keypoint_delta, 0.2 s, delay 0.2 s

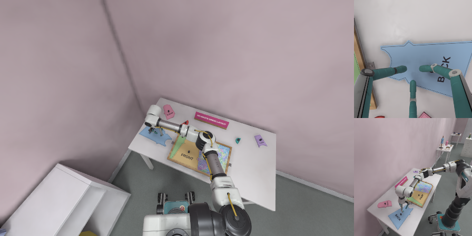R -145 1006 527, 1 100 0, -51 1 86, 33, tips 0 -23 199, 20 12 200, -20 12 199. Base. Camera 1062, 0 83 56, 100 0 0

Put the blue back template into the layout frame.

R461507525507501504488500501t500501500i500500500m500501500 B500500500
